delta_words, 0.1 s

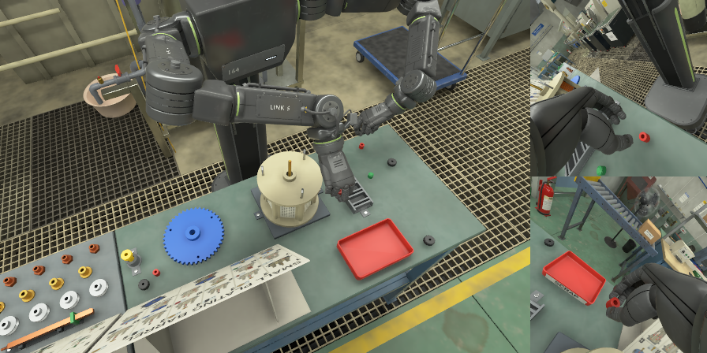R 139 631 385, 1 100 -1, 36 -1 -93, 9, tips 13 28 105, 20 50 106, 6 49 105, -8 36 49, -18 35 44. L 279 742 672, -1 100 0, 100 1 6, 24, tips 13 -21 104, 20 -58 106, 5 -58 105, -8 -34 56, -18 -33 50. Base. Camera 824, -5 82 57, 100 6 0

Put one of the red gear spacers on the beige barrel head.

R left 61 up 13 away 16 tipaway 1 ccw 2 close 9t501508498i499494498m500498499r500499500l500500500 L right 0 tipaway 0 open 1t500500500i500500500m500500500r500500499l500500500 B500500500
